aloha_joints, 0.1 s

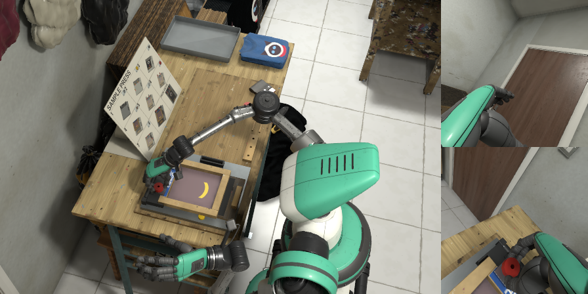R joints 111 38 -102 91 79 -57 42, 607 -91 84, -6 2 -100, 95 30 -5, 26, tips 13 25 124, 25 66 125, 7 66 125, -10 41 58, -21 40 52. L joints 57 14 8 144 -11 -93 67, 451 325 456, 99 -12 -9, -15 -89 -44, 96, tips 15 12 123, 21 -106 124, 4 -106 125, -13 -107 122, -28 -104 102. Torso joints 221. Base. Camera 166 878 1640, 14 -61 -78, -96 -26 4
[0.992, 0.246, 0.135, 2.516, -0.194, -1.625, 1.165, 1.00, 0.015, 0.012, 0.123, 0.021, -0.106, 0.124, 0.004, -0.106, 0.125, -0.013, -0.107, 0.122, -0.028, -0.104, 0.102, 1.942, 0.666, -1.784, 1.592, 1.385, -0.992, 0.725, 0.27, 0.013, 0.025, 0.124, 0.025, 0.066, 0.125, 0.007, 0.066, 0.125, -0.010, 0.041, 0.058, -0.021, 0.040, 0.052, 0.221, 0.000, 0.000, 0.000]

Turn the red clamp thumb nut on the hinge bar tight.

[0.992, 0.247, 0.138, 2.517, -0.192, -1.625, 1.164, 1.00, 0.015, 0.012, 0.123, 0.021, -0.106, 0.124, 0.004, -0.106, 0.125, -0.013, -0.107, 0.122, -0.028, -0.104, 0.102, 1.995, 0.552, -1.840, 1.595, 1.241, -1.227, 1.281, 0.12, 0.019, 0.053, 0.115, 0.022, 0.050, 0.120, 0.006, 0.055, 0.120, -0.010, 0.042, 0.056, -0.021, 0.041, 0.052, 0.221, 0.000, 0.000, 0.000]
